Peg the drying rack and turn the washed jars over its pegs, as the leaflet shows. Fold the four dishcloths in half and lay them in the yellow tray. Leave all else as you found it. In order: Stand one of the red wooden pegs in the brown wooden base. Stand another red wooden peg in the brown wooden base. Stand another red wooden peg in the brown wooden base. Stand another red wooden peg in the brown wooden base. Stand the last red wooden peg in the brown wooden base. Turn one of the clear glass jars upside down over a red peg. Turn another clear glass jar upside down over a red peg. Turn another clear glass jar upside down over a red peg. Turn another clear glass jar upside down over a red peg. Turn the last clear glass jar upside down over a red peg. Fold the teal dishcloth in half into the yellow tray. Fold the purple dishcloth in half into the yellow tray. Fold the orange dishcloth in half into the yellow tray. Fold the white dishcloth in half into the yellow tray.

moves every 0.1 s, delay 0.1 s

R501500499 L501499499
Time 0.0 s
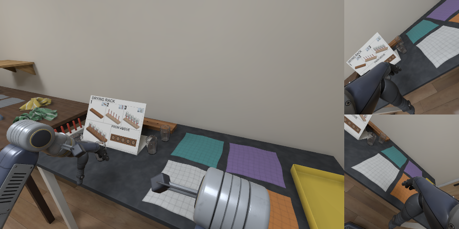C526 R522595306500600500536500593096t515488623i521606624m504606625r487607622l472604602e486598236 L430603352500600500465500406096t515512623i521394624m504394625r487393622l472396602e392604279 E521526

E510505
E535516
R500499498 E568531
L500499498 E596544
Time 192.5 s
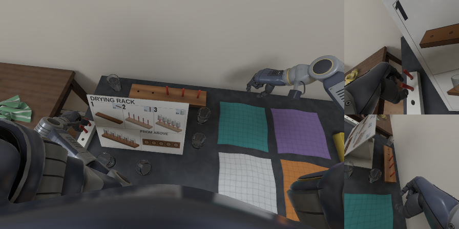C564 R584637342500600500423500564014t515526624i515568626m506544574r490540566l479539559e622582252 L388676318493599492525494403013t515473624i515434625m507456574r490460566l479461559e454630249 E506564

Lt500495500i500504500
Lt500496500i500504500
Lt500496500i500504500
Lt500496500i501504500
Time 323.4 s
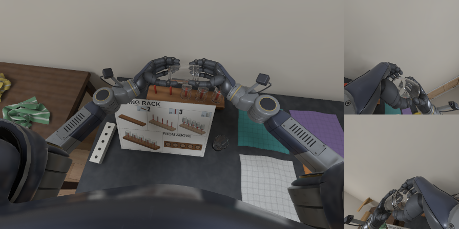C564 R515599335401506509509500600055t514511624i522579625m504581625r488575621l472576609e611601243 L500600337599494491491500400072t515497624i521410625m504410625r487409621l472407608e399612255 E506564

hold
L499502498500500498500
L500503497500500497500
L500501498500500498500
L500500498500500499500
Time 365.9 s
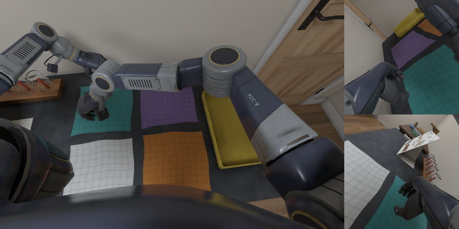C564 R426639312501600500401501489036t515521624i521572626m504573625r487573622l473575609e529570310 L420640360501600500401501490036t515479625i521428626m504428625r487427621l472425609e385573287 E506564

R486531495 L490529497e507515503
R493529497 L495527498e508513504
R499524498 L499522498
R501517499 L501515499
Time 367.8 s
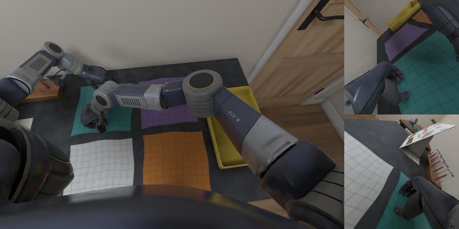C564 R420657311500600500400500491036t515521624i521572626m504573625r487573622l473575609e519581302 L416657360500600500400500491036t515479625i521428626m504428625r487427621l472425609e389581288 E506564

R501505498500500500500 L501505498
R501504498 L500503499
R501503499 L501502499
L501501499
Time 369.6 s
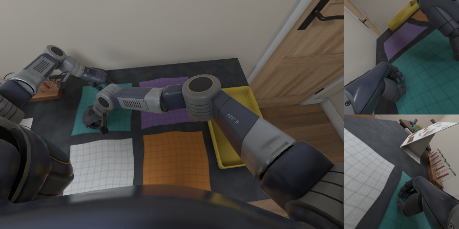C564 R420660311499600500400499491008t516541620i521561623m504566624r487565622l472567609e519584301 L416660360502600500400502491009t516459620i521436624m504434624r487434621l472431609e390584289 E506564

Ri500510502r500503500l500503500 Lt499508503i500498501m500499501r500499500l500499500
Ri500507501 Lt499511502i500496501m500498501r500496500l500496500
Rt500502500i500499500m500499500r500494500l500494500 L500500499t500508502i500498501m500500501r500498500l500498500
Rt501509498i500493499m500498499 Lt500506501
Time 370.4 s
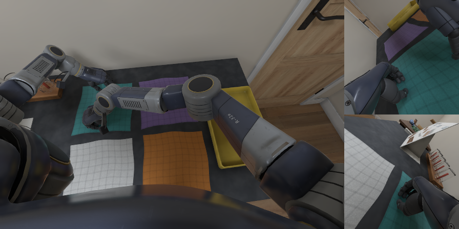C564 R420660311499600500400499491006t516541621i521561624m504564624r487563622l472565609e518584301 L416659360502600500400502491021t515471624i521435625m504434625r487433621l472431609e390584289 E506564

Rt499485505i500506502m500501501r500503500l500502500 Lt501483495i500509497m500505498
Ri500507503m500502502 Lt501483494i500510497r500502500l500502500
Rt499490504i500505502r500497500l500498500 Lt501489496m500504499r500502500l500502500
Rt500503500i500500501m499500500 Lr500502500
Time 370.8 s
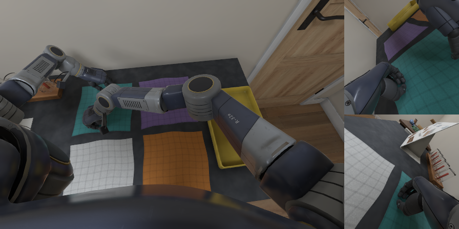C564 R420660311499600500400499491008t516538622i521559624m504563624r487563622l472565609e519584301 L416660360501600500400501491004t516458621i521441623m504437624r487439621l473437609e390584289 E506564

Rt501511497i500496499m500497499l500495500 Lt499512505i500494502m500497502r500501500
Rt500509497r500497500 Lt499515505m500498502r500497500l500497500
Rt501511496i500493498m500496499 Lt499509504i500495502r500501500l500501500
Rt501510497i500493498m500497499 Lt500495499i500502500m500501500r500502500l500502500
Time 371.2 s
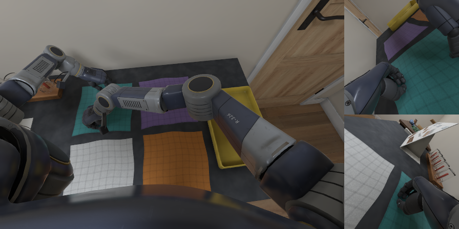C564 R420659311499600500400499491004t516542621i521560625m504562624r487559622l472561609e519584301 L416660360501600500400501491007t516462623i521441624m504439624r487440621l473438609e390584289 E506564

Rt499489504i500502501m500500501r500503500l501503500 Lt501485495i499507498m500503499r500503500l500503500
Lt502485495i499508498m500504499r500502500l500502500
Rt499491503m500502501r500497500l500497500 Lt501489496i500506498r500502500l500502500
Rt500503499i500499500m500499500 Li500505498m500503499
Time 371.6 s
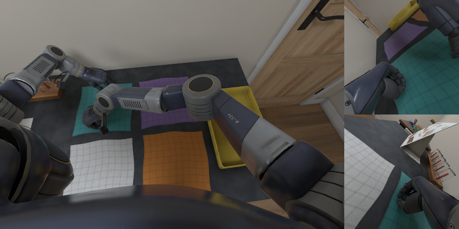C564 R420659311499600500400499491005t515539623i521558624m504560625r487560622l473562609e519584301 L416660360501600500400501491000t516454620i520443624m504441624r487442622l473440609e390584289 E506564

Rt501512496i500495498m500497499 Lt499510503i500497501m500498501r500502500l500502500
Rt502517493i499492497m500496498 Lt500503501i500501500m500499501
Lt500510504i500498502m500500502r500498500l500498500
Rt501509497m500498499l500499500 Lt500502501i500498501m500499501r501500500l500499500
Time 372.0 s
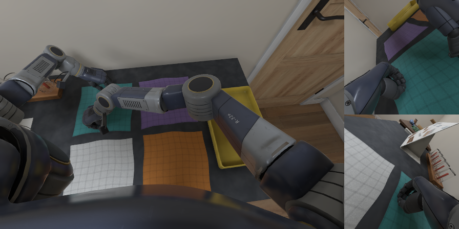C564 R420660311499600500400499491000t516546621i521556624m504558624r487555622l472558609e519584301 L416660360501600500400501491000t515458622i521443624m504442624r487444622l472443609e390584289 E506564

Rt500489504i501501501m500500502r500502500l500502500 Lt501493498i500502499m500502499r500501500l500501500
Rt500494502m500502501r500499500l500499500 Lt502485495i500506498m500503499r500503500l500503500
Rt500494503m500500501r500496500l500496500 Lt502485494i500507497m500504498
Rt500500502i500498501m500496501r500494500l500494500 Lm500503499
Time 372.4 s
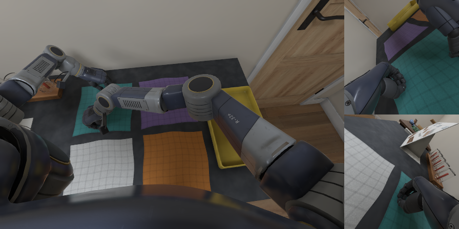C564 R420659311499600500400499491000t515543622i521556624m504557624r487556622l472558609e519584301 L416660360501600500400501491000t516456622i521444624m504443624r487444622l472442609e390584289 E506564

Rm500497501r500494500l501494500 Li499507497r500501500l500501500
Rt500503501i500497501m500495500r500495500l501494500 Lt499507503i500500501m500500502r500503500l500504500
Rt500505500i500495500m500494500 Lt499506504i500501502m500502502r500505500l500505500
Ri500494500 Lt500504503i500501501m500503501r500505500l500506500
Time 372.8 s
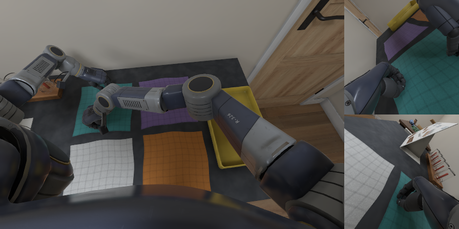C564 R420659311499600500400499491000t515542625i521555626m504554625r487549622l472551610e519584301 L416660360501600500400501491000t515453621i521443624m504446624r487447622l472445609e390584289 E506564

Rt500505499i500493498m500495500 Lt500498501i500504500m500504500r500504500
Rt500507498i499494498m500498499 Lt500496500i500505500m500505500
Rt501515495i499492497m500496498 Lt500495500m500505500
Rt503523491i498488495m501495497 Li500507499m500505500
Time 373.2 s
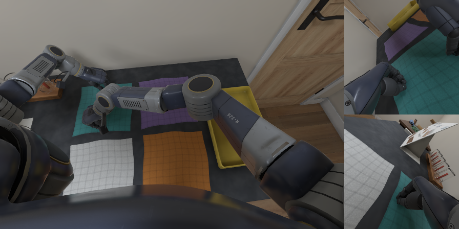C564 R420659311498600500400498491000t514543625i521551626m504549626r487547622l473548610e518584301 L416659360502600500400502491000t515457625i521446626m504449626r487452622l472451609e390584289 E506564

Rt503523491m501494497 Lt501494498m500504499
Lt502486495i499510497m501506498
Rt504524491i499487495m500493497 Lt502478491i499513495m501508496
Lt503475490i499515494
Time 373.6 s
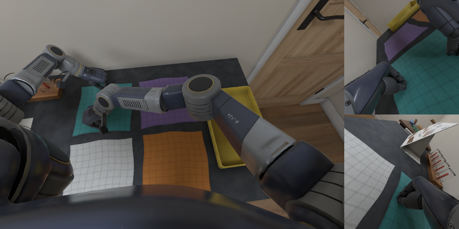C564 R420659311499600500400499491000t514545625i520551626m504549626r487547622l473548610e518584301 L416659360502600501400502491000t514457625i521448626m504451626r487453622l472451609e390584289 E506564

Lm501508496
Ri500485494
Li495509496
hold
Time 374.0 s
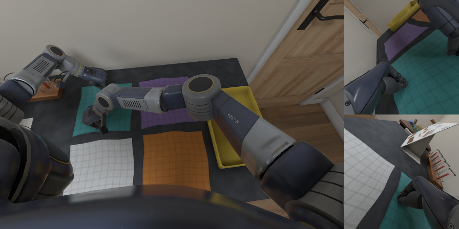C564 R420659311499600500400499491000t513545625i519552626m503548626r487547622l473548610e518584301 L416659360502600501400502491000t514453624i525453625m504451626r487453622l472451609e390584289 E506564

Li496510496
hold
R501500499 L500499499500500500500
hold
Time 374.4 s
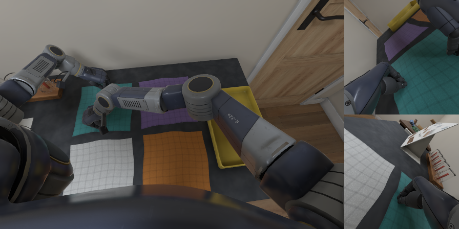C564 R420659311499600500400499491000t513545625i519552626m503548626r487547622l473548610e518584301 L416659360502600501400502491000t513452624i522452625m504450627r487453622l472451609e390584289 E506564

L501500500
L501500499
hold
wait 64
R500497500 L500498499
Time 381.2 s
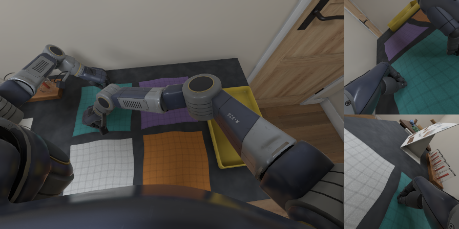C564 R420659311499600500400499491000t513545625i519552626m503548626r487547622l473548610e519584301 L416659360502600501400502491000t513452624i522452625m504450627r487453622l472451609e390584289 E506564

R500494501 L499495499
R500492501 L499493499
R501492499 L500492499
hold
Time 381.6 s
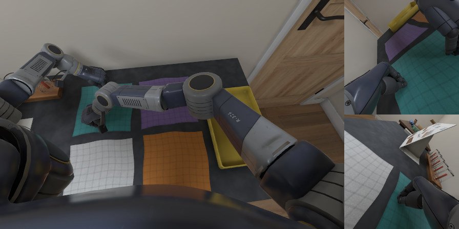C564 R420657312499600500400499491000t513545625i519552626m503548626r487547622l473548610e519583302 L416658360502600501400502491000t513452624i522452625m504449627r487453622l472451609e390583288 E506564

Rt502499500i502498500m501502500r500503500l500503500
R501499499t502498499m501502499l500504500 Lt502505500i499498500m500500498r500496500l501496500
Rt502499499 Lt501506500i500497501m500499499
Rl500502500 Lm499500499r500497500
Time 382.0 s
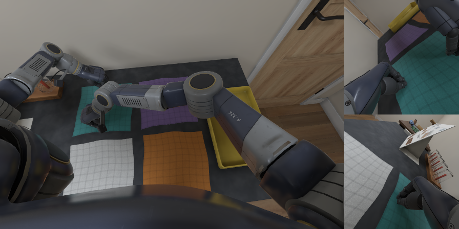C564 R420656311499600500400499491000t514542625i521551626m504550625r487550622l473551609e519582302 L415656360502600501400502491000t512453624i522451625m504448627r487451622l473449609e389582288 E506564

Rt502508497i500496498m500499499 Lt501502499i501500500l500499500
Rt502505499i500498499m500499500 Lt501500500
Lt501499500
Rt501503499i500501500 Lt501499499
Rt501502499m501500500 Lt501500499
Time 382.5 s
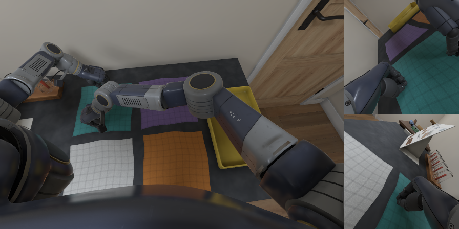C564 R420656311499600500400499491000t513541625i521549625m504550625r487550622l473553609e519582302 L415656360502600501400502491000t512454623i523450625m503448626r487449622l473447609e389582288 E506564

Ri500502500
Rt501503499
Rt501504499i500501500
Rm499500500
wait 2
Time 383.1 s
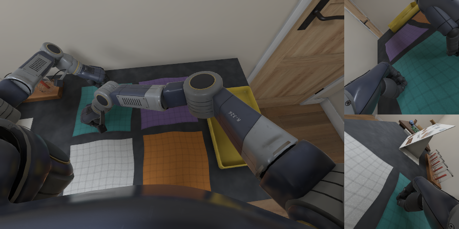C564 R420656311499600500400499491000t513541625i521549625m504550625r487550622l473553609e519582302 L415656360502600501400502491000t512455622i523450625m503448626r487449622l473447609e389583288 E506564

Ri501502500
Rt501503499 Lm501501499
hold
Rt501502499
Lm500501500
Rt501503499
Rt501504499
hold
Li501499501
Rt501503499
hold
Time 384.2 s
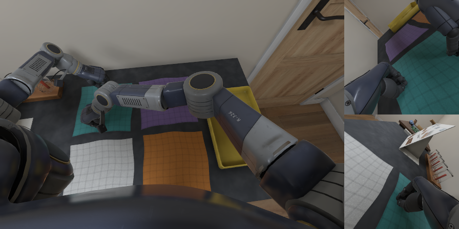C564 R420656311499600500400499491000t513541624i522549625m504550625r487550622l473553609e519582302 L415656360502600501400502491000t513455622i523449626m503448626r487449622l473447609e389582288 E506564

hold
hold
hold
Lm500501499
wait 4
Lm501502500
Li499500500
hold
hold
R503499499i501503501r500501500l500501500 L503499499t500499500i501500500m500501499l500499500
R505499499t500492501i502513503m500511502r499511502l497510502 L505499499t500510502i502490502m499490501r499489502l497490502
Rt500472502i502534504m499527503r499527502l498523503 Lt500531503i502471504m499472503r499476503l498477503
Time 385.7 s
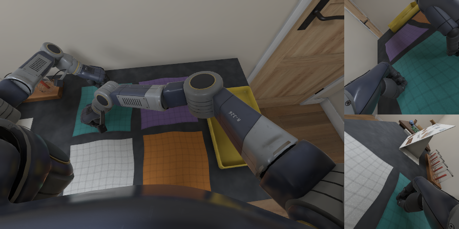C564 R420656311499600500400499491000t513541624i522549625m504550625r487551622l473553609e520582302 L416657360502600501400502491000t513456622i523450626m504449626r487449622l473447609e389583288 E506564

Rt501459500i501544501m500536501r499536500l499535499 Lt500543501i502460501m498462501r499465501l499465499
Rt501467499i500533498m501532498r501526499 Lt501535499i500469499m501468498r501468498l501473497
Rt501482498i498518496l502514496 Lt501519498i497486497
R501499499r501509498l502509497 Li497489497l502491497
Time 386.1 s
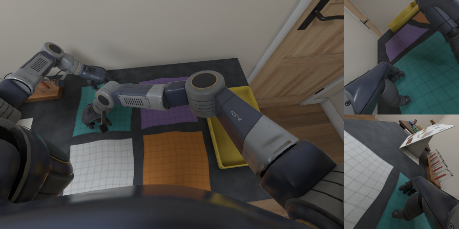C564 R421656312499600500400499491068t514504625i523587629m503586627r486586623l470587610e520582303 L416657360502600501400502491066t513495625i525416629m502412627r486414624l471413610e389583288 E506564

Rt500499499
Ri499501499 Lt501500500i499495498
R501500499 L501500499t501499501i499499499
R501503499 L501502499
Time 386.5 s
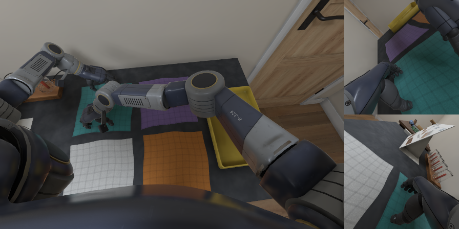C564 R421656312499600500400499491081t514499624i521595626m504594625r487594622l473594608e520582303 L416657360502600501400502491081t514502624i522406626m504405626r487405622l473406607e389583288 E506564

R501505498i500499500 L501504499
R501505498 L501505499
R501504499 L501504499
R501503499 L501503499
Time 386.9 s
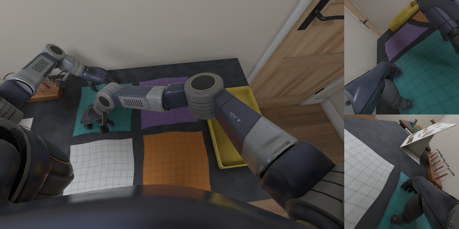C564 R421658311499600500400499491080t514499624i521594626m504594625r487595621l473594607e520583302 L416659360502600501400502491080t515501625i521406626m504405626r487405622l473406607e390584289 E506564

R501502499 L501502499
R501501499
R501502499t501500501 L501502499
R501502499499500500500
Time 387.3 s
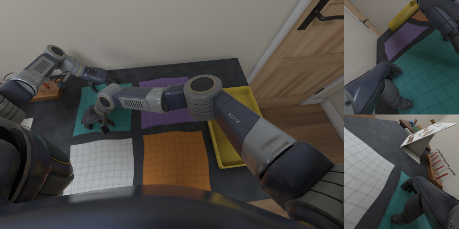C564 R421659312498600500400498491080t514499624i521594626m504594625r487595621l473594607e519584302 L416659360502600501400502491080t515501625i521406626m504406626r487405622l473406607e390584289 E506564

Rt501501501 Lm500500499
R502502499500500500500m500501500
Rt501501500
Rt501503500i500499500m500499500r500494500l500497501 L501502498499500500500
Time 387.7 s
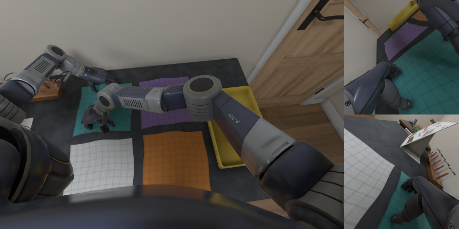C564 R421659312499600500400499491080t515499625i521594626m504594625r487595621l473594607e519584301 L416659360501600501400502491080t515501625i521406626m504406625r487405622l473406607e391584289 E506564

Rt501508501i500496501m500497500 Lm500500501
Rt501514501i500493501m500495500l500497501
Rt501519501i500490501m500494500 Lt500497500i500501500m500502500r500506500l500504501
Rt501520500m500495500r500499500 Lt500489501i500505501m500504500
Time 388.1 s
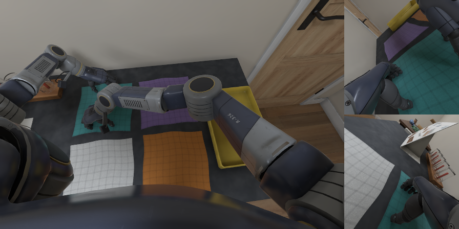C564 R421659312499600500400499491077t515500625i521592626m504592625r487589621l473588609e519584302 L416659360501600500400501491081t515501625i521406626m504406625r487405622l473406607e391584290 E506564

Rt501519500i500492500m500496500r500498500l499501500 L500502499500500500500t501480501i500509501m500506500
Rt501514499i500495499r500497500l499500500 Lt501477500i500510500m500507500
Rt501508499i500497499r500496500l499498500 Lr500501500
Rt501506500i500500499r500498500l500499500 Lt501481499i500507500m500505500r500503500l499499499
